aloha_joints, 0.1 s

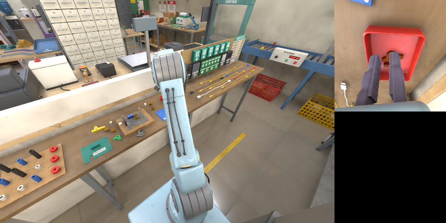R joints 18 35 -17 81 -12 77 4, 565 -269 77, 0 -1 -100, 87 48 -1, 14. Torso joints 367. Base. Camera 7 136 541, 60 -44 -67, -59 -81 0
[0.306, 0.616, -0.293, 1.409, -0.205, 1.340, 0.068, 0.19, 0.367, 0.000, 0.000, 0.000]

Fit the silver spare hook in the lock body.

[0.247, 0.503, -0.254, 1.578, -0.226, 1.270, 0.004, 0.19, 0.367, 0.000, 0.000, 0.000]
